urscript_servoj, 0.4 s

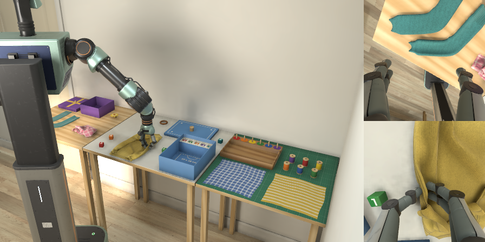R joints -30 46 92 45 -61 -58, 253 -483 819, 0 0 -100, 50 87 0, 9, tips 0 -13 146, 12 11 147, -12 14 146. L joints 24 0 77 0 -101 90, 544 237 946, 0 0 -100, 0 -100 0, 126, tips 0 75 145, 12 -74 147, -12 -74 147. Torso joints 881. Base. Camera -1449 -622 1819, 90 -3 -44, -3 -100 0
servoj([-0.5281, 0.8079, 1.6108, 0.7892, -1.0721, -1.0128]) # right
rq_move(238) # right
set_thumb([0.000, -0.013, 0.146]) # right
set_index([0.012, 0.011, 0.147]) # right
set_middle([-0.012, 0.014, 0.146]) # right
servoj([0.4181, 0.0001, 1.3459, -0.0010, -1.7645, 1.5706]) # left
rq_move(0) # left
set_thumb([0.000, 0.075, 0.145]) # left
set_index([0.012, -0.074, 0.147]) # left
set_middle([-0.012, -0.074, 0.147]) # left
set_torso([0.881])
set_base([0.000, 0.000, 0.0000])

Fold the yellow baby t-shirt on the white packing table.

servoj([-0.5249, 0.8016, 1.6166, 0.7813, -1.0792, -1.0084]) # right
rq_move(255) # right
set_thumb([0.000, -0.005, 0.146]) # right
set_index([0.012, 0.002, 0.146]) # right
set_middle([-0.012, 0.008, 0.146]) # right
set_base([0.000, 0.000, 0.0003])
